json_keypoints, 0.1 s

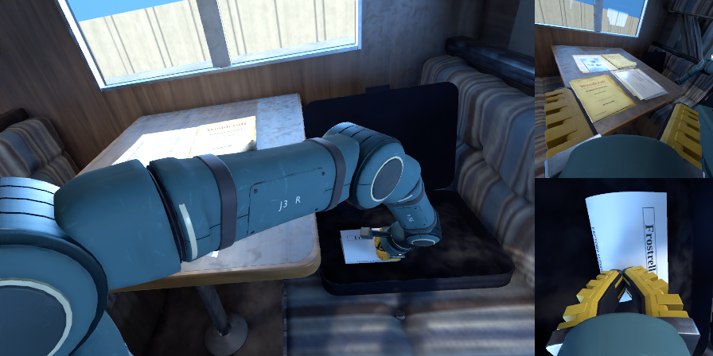R 104 -778 502, 51 -16 -84, 62 -61 50, 0. L 505 96 996, 15 -98 -14, -99 -16 6, 87. Camera -176 -244 1148, 68 -49 -54, -66 -73 -17
{"right": {"points": [42.0, -758.6, 603.1, 97.5, -772.2, 497.1, 109.8, -784.4, 507.0]}, "left": {"points": [487.7, 213.1, 1012.5, 452.6, 87.2, 999.0, 558.1, 103.9, 992.9]}}

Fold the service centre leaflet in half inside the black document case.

{"right": {"points": [45.1, -759.8, 584.1, 100.4, -774.3, 478.2, 112.6, -786.5, 488.1]}, "left": {"points": [487.8, 213.0, 1012.5, 452.7, 87.1, 999.1, 558.2, 103.8, 993.0]}}
